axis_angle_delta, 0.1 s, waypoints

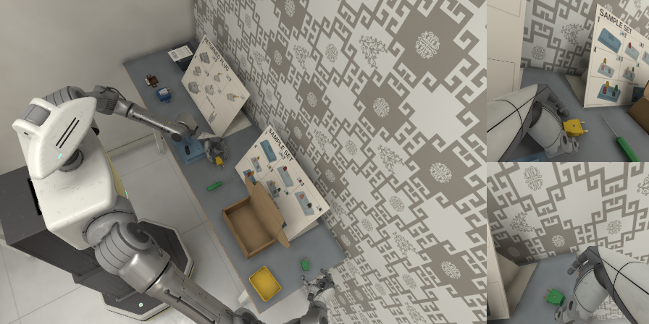R 632 -523 62, 12 75 -65, 97 -23 -8, 46, tips 12 8 134, 17 93 135, 6 47 80, -11 43 71. L 551 129 18, -10 -78 -61, -99 6 9, 29, tips 13 -20 134, 16 -82 136, 7 -47 80, -11 -43 71. Base. Camera 186 -517 1386, 30 37 -88, 87 -49 8

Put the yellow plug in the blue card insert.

right position: 0.0 0.0 0.0; rotation: -0.92 -0.33 0.23 0.4; thumb: 0.0 0.0 0.0; index: 0.0 0.0 0.0; middle: 0.0 0.0 0.0; ring: 0.0 0.0 -0.1
left position: 0.0 -0.1 -0.1; rotation: 0.97 0.14 0.17 0.5; gripper: 2.3; thumb: 0.0 -0.5 0.0; index: 0.0 0.6 0.0; middle: 0.0 0.0 -0.1; ring: 0.0 0.0 -0.1
base: 0.0 0.0 0.0
